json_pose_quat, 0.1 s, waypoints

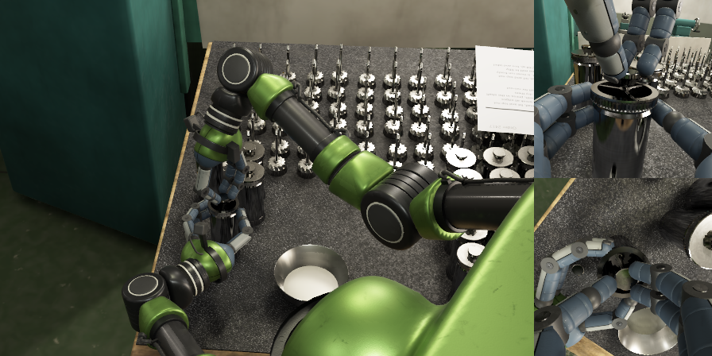R 711 -97 145, 0 -1 -100, 10 -99 1, 11, tips 0 -14 145, 12 14 147, -12 13 147. L 706 -93 101, 63 -78 -2, -78 -63 0, 45, tips 0 31 145, 12 -32 146, -12 -30 146. Camera -161 511 1157, 57 -46 -68, -64 -77 -1
{"right": {"position": [0.711, -0.097, 0.145], "rotation": [0.003, 0.999, 0.052, 0.001], "gripper": 0.011, "thumb": [0.000, -0.014, 0.145], "index": [0.012, 0.014, 0.147], "middle": [-0.012, 0.013, 0.147]}, "left": {"position": [0.706, -0.093, 0.101], "rotation": [0.303, 0.644, -0.307, 0.632], "gripper": 0.045, "thumb": [0.000, 0.031, 0.145], "index": [0.012, -0.032, 0.146], "middle": [-0.012, -0.030, 0.146]}}

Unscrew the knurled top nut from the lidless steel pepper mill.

{"right": {"position": [0.712, -0.097, 0.150], "rotation": [0.002, 0.981, -0.193, 0.001], "gripper": 0.008, "index": [0.012, 0.011, 0.146], "middle": [-0.012, 0.014, 0.147]}, "left": {"position": [0.706, -0.095, 0.096], "rotation": [0.308, 0.641, -0.313, 0.630], "gripper": 0.030, "thumb": [0.000, 0.004, 0.136], "index": [0.012, -0.009, 0.139], "middle": [-0.012, -0.008, 0.140]}}
